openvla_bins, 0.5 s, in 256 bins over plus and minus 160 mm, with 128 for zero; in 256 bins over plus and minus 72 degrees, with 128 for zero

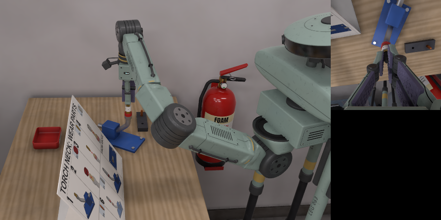R -128 -39 1294, -5 84 54, 4 -54 84, 6. Base. Camera 863, 6 -84 -54

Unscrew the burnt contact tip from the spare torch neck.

129 128 128 134 41 72 11 128 128 128
